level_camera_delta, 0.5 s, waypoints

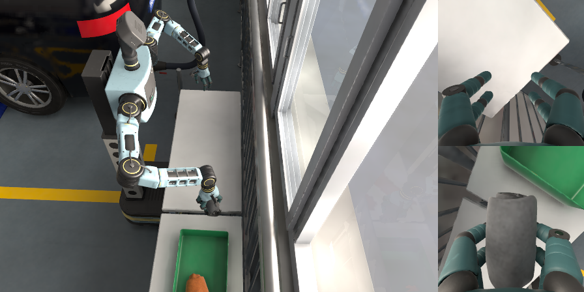R -16 1332 705, 6 100 -5, -88 3 -47, 29, tips 18 -22 131, 19 23 131, -19 24 131, -19 -24 131. L -74 1337 1528, 0 100 0, -59 0 80, 60, tips 18 39 131, 19 -38 132, -19 -39 131, -19 38 131. Base. Camera 1462, 1 79 62, 100 -2 0

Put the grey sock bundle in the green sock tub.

R474510364499541497497t500501500i500498500m500499500r500501500 L500500500500500500501t500500500i500500500m500500500r500500500 B500500500
